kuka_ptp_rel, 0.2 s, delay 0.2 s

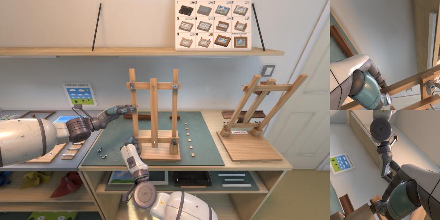R joints 55 18 -65 110 -67 -51 54, 708 148 971, 97 -2 -24, 22 52 82, 1, tips 33 44 152, 24 75 155, 8 54 93. L joints 110 62 -105 101 -127 -21 -42, 793 160 1121, 6 -98 20, -96 0 27, 1, tips 23 -44 153, 25 -74 154, 9 -56 78. Torso joints 461. Base. Head 0 30. Camera 217 0 1444, 87 0 -50, 0 -100 0

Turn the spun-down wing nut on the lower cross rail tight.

R: PTP_REL {A1 0.15, A2 0.60, A3 -0.51, A4 1.10, A5 0.47, A6 -0.80, A7 -0.36}
R: GRIP(0.0)
R: SET_thumb({thumb_x -5.3, thumb_y -2.9, thumb_z 1.7})
R: SET_index({index_x 0.3, index_y 1.3, index_z 0.2})
L: PTP_REL {A1 -0.02, A2 -0.20, A3 -0.01, A4 -0.18, A5 0.01, A6 0.05, A7 0.03}
L: GRIP(0.0)
